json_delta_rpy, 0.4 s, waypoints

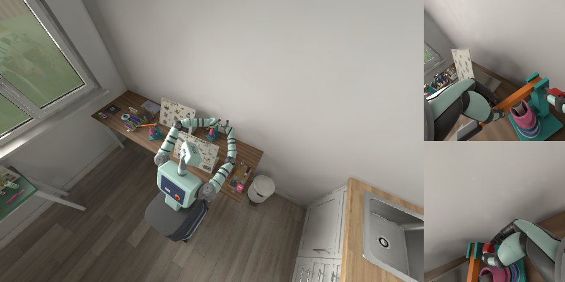R 776 69 186, -1 97 -25, 75 -16 -65, 11, tips 13 23 105, 13 54 105, 6 38 53. L 693 131 194, 23 -11 -97, -19 -98 7, 7, tips 12 -29 105, 17 -48 106, 3 -50 105. Base. Camera -136 -434 1370, 49 31 -82, 56 -83 2

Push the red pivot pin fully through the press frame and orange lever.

{"right": {"position": {"x": 3.2, "y": 13.7, "z": 0.5}, "rotation": {"roll": -0.1, "pitch": -0.1, "yaw": -0.2}, "grip": 0.00, "thumb": {"thumb_x": 0.8, "thumb_y": 10.9, "thumb_z": -2.9}, "index": {"index_x": 1.5, "index_y": -11.2, "index_z": -3.2}, "middle": {"middle_x": 0.0, "middle_y": -0.5, "middle_z": 0.7}}, "left": {"position": {"x": 0.1, "y": -0.2, "z": 0.1}, "rotation": {"roll": 0.0, "pitch": -0.1, "yaw": 0.0}, "grip": 0.00, "thumb": {"thumb_x": 2.6, "thumb_y": -13.9, "thumb_z": -4.5}, "index": {"index_x": 0.2, "index_y": 10.3, "index_z": -3.8}, "middle": {"middle_x": 1.0, "middle_y": 3.4, "middle_z": -1.9}}, "base": {"forward": 0.2, "left": -0.8, "turn_left": 0.0}}
